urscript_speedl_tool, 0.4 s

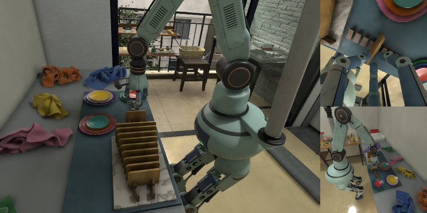R -60 447 710, 0 100 -1, -22 1 98, 16, tips 0 -16 147, 14 8 147, -14 8 146. Base. Camera 548, 5 53 85, 100 -9 0

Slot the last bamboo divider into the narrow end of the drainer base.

speedl(in_tool([0.000, 0.008, 0.019, -0.01, -0.01, 0.00]), a=5)
rq_move(226)
set_thumb([0.000, 0.000, 0.000])
set_index([0.000, 0.000, 0.000])
set_middle([0.000, 0.000, 0.000])
set_base([0.000, 0.000, 0.000])
